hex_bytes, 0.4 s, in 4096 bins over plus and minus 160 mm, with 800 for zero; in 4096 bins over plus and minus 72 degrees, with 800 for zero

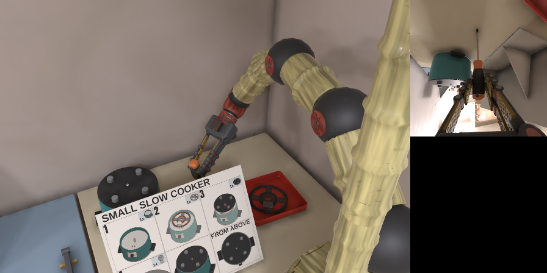R -52 810 933, -54 56 -63, 76 1 -65, 33. Base. Camera 976, -2 59 80, 100 4 0

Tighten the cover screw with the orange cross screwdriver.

86180376B80A87C806C7E800800800
